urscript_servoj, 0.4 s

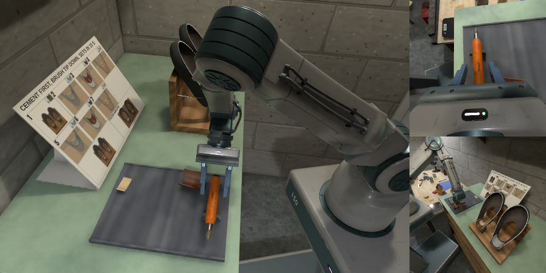R joints 5 54 -50 129 73 81 -4, 364 -139 56, 20 63 -75, 95 -31 -1, 50. Torso joints 553. Camera 501 311 665, -17 -73 -66, -98 19 4
servoj([0.0857, 0.9390, -0.8731, 2.2429, 1.2754, 1.4095, -0.0629])
rq_move(139)
set_torso([0.553])

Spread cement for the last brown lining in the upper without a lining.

servoj([0.1177, 0.9940, -0.8247, 2.2286, 1.3190, 1.3916, -0.1009])
rq_move(148)
